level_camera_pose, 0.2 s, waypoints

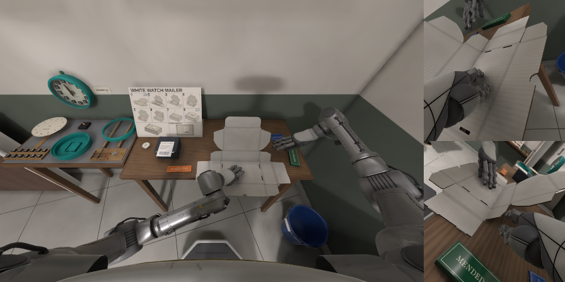R 453 633 477, -3 100 0, -100 -3 2, 40, tips 30 104 101, 29 155 104, 5 166 110, -19 156 105. L 81 693 300, 2 100 3, -70 3 -71, 40, tips 30 -104 101, 29 -155 105, 5 -166 109, -19 -156 106. Base. Head 0 49. Camera 1478, 0 75 66, 100 0 0
R613658369497600500400497502040t500500500i500500500m500500500r500500500 L520673325502600503430503429040t500500500i500500500m500500500r500500500 B500500500 E500500

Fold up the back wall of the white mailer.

R615658359496600500400496500040t500501500 L519676324498600497430496428025t499502503m498524521
